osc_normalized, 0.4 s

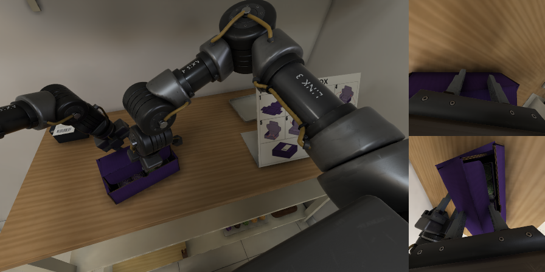R 529 8 115, 47 23 -85, -85 -15 -51, 51. L 654 41 55, 13 -37 -92, 13 -91 38, 50. Base. Head -24 46. Camera 123 -33 585, 64 -28 -72, -40 -91 0

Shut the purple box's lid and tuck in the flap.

[-0.089, -0.019, -0.072, -0.071, 0.382, 0.001, 0.10, 0.000, 0.000, 0.000, 0.000, 0.000, 0.000, 0.09, 0.000, 0.000, 0.000, 0.000, 0.000]
